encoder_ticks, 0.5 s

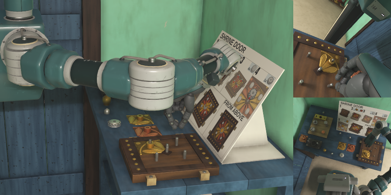R joints 93 47 -95 90 126 -101 -111, 457 -174 90, 1 0 -100, -91 41 0, 0, tips 15 39 124, 24 56 125, 6 53 125, -10 40 65, -22 39 58. Torso joints 590. Base. Camera 38 -1331 653, 25 89 -37, 97 -26 3
3112,2586,962,3070,3486,898,788,0,15,39,124,24,56,125,6,53,125,-10,40,65,-22,39,58,590,0,0,2048

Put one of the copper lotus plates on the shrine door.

3107,2558,971,3099,3491,922,834,21,15,27,125,24,68,127,6,67,126,-10,40,66,-22,39,60,590,0,0,2048
